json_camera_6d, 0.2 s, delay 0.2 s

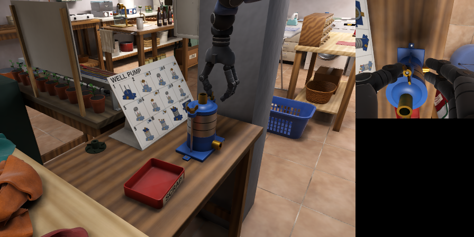R 150 -96 953, 0 89 45, 82 26 -52, 41, tips 0 -33 177, 15 30 178, -15 31 178. Base. Camera 554, -1 -89 -46
{"arm": {"position": [0.150, -0.096, 0.953], "rotation": [0.578, -0.369, 0.728, 0.816, 0.257, -0.518], "gripper": 0.041, "thumb": [0.000, -0.033, 0.177], "index": [0.015, 0.030, 0.178], "middle": [-0.015, 0.031, 0.178]}, "base": [0.000, 0.000, 0.000]}

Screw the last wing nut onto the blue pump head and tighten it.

{"arm": {"position": [0.134, -0.092, 0.955], "rotation": [0.445, -0.407, 0.798, 0.896, 0.198, -0.398], "gripper": 0.032, "thumb": [0.000, -0.026, 0.176], "index": [0.015, 0.026, 0.178], "middle": [-0.015, 0.027, 0.178]}, "base": [0.000, 0.000, 0.000]}
